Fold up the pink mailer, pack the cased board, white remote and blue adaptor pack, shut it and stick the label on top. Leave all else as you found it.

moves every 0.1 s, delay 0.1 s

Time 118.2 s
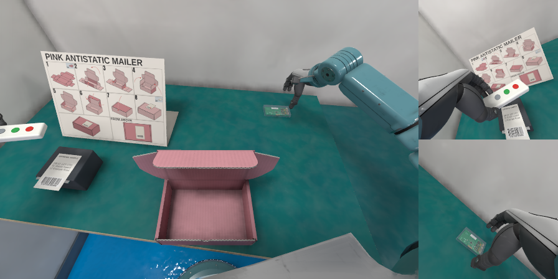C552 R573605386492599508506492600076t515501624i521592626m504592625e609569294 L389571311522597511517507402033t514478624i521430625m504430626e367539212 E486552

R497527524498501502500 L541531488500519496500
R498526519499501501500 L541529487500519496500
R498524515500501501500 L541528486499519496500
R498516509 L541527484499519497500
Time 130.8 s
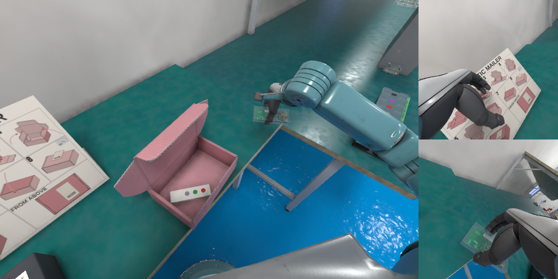C552 R546598357493599508519493598053t515510625i521578625m504578625e605575293 L373570269523595523545510411066t515494624i521413625m504413625e390512168 E486552

hold
R488502492500498500500 L484506486496493500500
R476503485499496500500 L468512472493487501500
R471504481499495500500 L461515465491484501500
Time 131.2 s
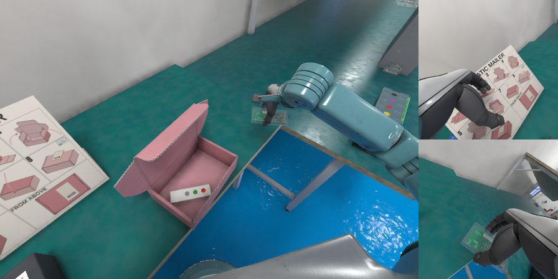C552 R543599355492599508517493598053t515510625i521578625m504578625e604576293 L369572265522595521551507414066t515494624i521413625m504413625e390511167 E486552

R471504481499495501500 L462514464491484502500
R471505481499495501500 L462514464490484502500
R471504481499494501500 L462515464490485502500
R471504482500493501500 L462517465491485502500
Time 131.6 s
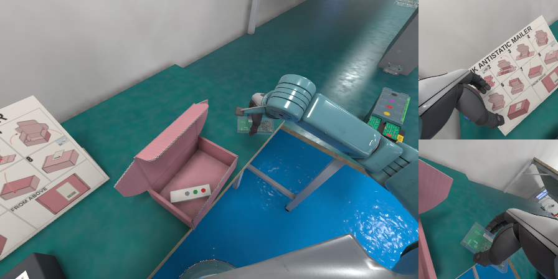C552 R531601347491599506510495599053t515510625i521578625m504578625e598580295 L353578250516598512569498427066t515494624i521413625m504413625e394505167 E486552

R471505482500493501500 L462519467492486503500
R471505481500493501500 L461523477494487505500
R471505481500492502500e485507503 L459529487498487505500
R471505482500491502500e486506503 L459534498502487503500
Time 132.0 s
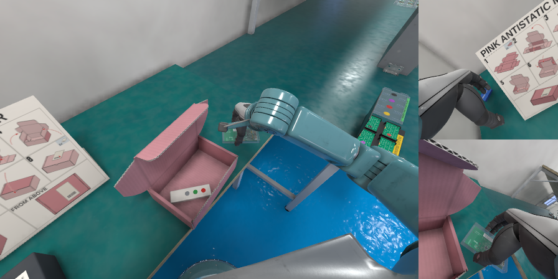C552 R519603339489599505500495600053t515510625i521578625m504578625e591585296 L336587238510599506582495443066t515494624i521413625m504413625e392502171 E486552

R471505482500490501500e485507502 L459535506506487502500
R471504481500489500500e483507502 L459535510507486501500
R471504481500489500500e482506503 L459535511508486501500
R471504481500490499500e479505504 L458534512509485500500
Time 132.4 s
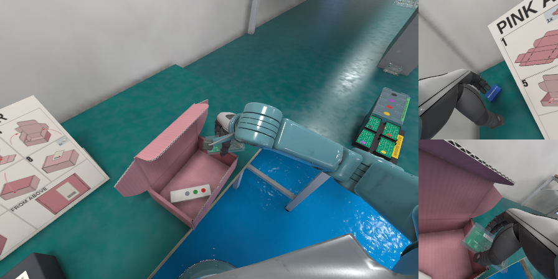C552 R507604331487599504485494599053t515510625i521578625m504578625e584588297 L319602240507599515592500460066t515494624i521413625m504413625e381511180 E486552

R472506482499491497500 L457533512509484500500
R475513486498496497500 L457533512509483500500
R480520490498500498500 L460531511508485500500
R489516495499502499500 L474520508506490500500
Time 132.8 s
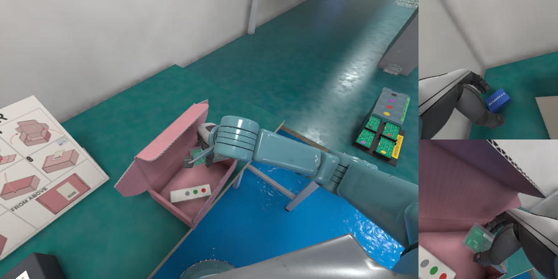C552 R496609324491600501476497597053t515510625i521578625m504578625e575590298 L302616245503596528598503482066t515494624i521413625m504413625e372527189 E486552

L489507504
R500500500500500500500
hold
hold
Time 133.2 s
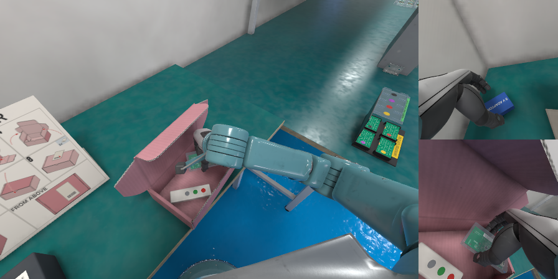C552 R494612323491600501477497597053t515510625i521578625m504578625e572592297 L297619246501595531599503488066t515494624i521413625m504413625e370533194 E486552

hold
R499510501500503500500 L495511501t500498500i500502500m500502500
R498520501500506501500 L492522501500501500500t500495500m500501500
R497526502500507502500 L492525501t500498500m500502500
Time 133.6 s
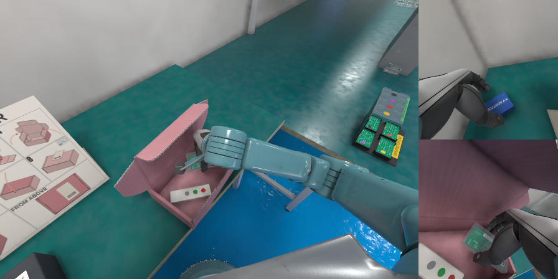C552 R493614324491600501480497598053t515510625i521578625m504578625e571593297 L296622247501595532599503488065t515493624i521414625m504413625e369534195 E486552

R497525502500507502500 L494520500t500496500i500503500
R499523502500506502500 L498515500t500501500i501500500
R499520502500506502500e500505494 L499512500i500499500
R499518502500505501500 L499509500i500499500
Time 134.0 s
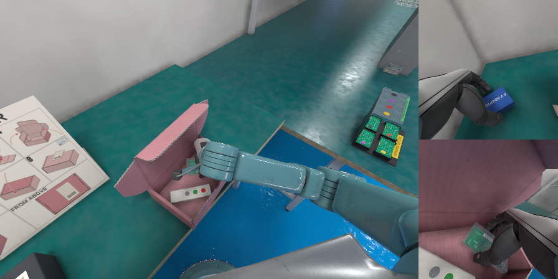C552 R493624325488599502489497599053t515510625i521578625m504578625e571597292 L295630247501595531599503487060t515490624i521416625m504414625e368541200 E486552

R499514502500504501500 L499506500
R499508501 L500503500
hold
hold
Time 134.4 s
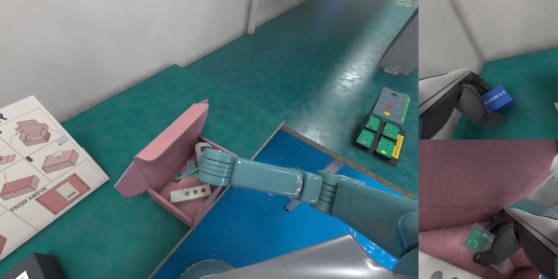C552 R492629325487599502494497600053t515510625i521578625m504578625e571598290 L294632247501595531599503487062t515491624i521415625m504414625e368543202 E486552

hold
R500502500 Lt500495500i500505500m500505500
R500505500
R500506500 Li500505500m500505500
R500504500t500511499i501494499m500496499 Lt500496500i500505500m500505500
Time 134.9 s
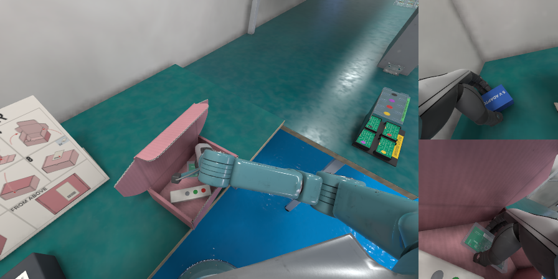C552 R492631325487599502494497600053t515510625i521578625m504578625e571598290 L294632247501595531599503487054t515488624i521419625m504419625e368543202 E486552

R501502500t500504500i500498500m500499500 Lt500496500i500505500m500505500
Rt500499500i500501500m500501500 Lt500496500i500505500m500505500
R500500500t500499500i499501500m500501500 Lt500501500i500501500m500505500
Rt500498500i500502500m500502500 Lt500497500i500502500m500501500
Rt500498500i500502500m500503500 Lt500491499i500505499
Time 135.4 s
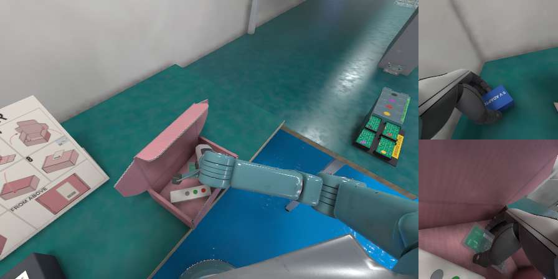C552 R492631325487599502494497600057t515508624i521579625m504580626e572598289 L294632247501595531599503487048t515486625i521423626m504424625e368543202 E486552

Rt500495500i500507500m500507500 Lt501485498i500508499m500502499
Rt500496500i500508500m500507500
Rt500499500 Lt501486498i500510499m500506499
hold
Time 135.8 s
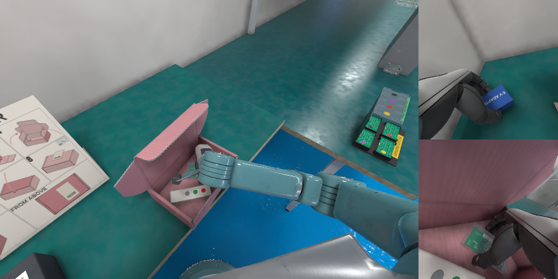C552 R492631325487599502494497600066t515504625i521585626m504586626e572598289 L294632247501595531599503487045t515484624i521424625m504423625e368543202 E486552

Rt500502500
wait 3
R500491500 L500493500
R501480499500499500500 L502484499499501500500
R504470498501494500500 L510476495498504501500
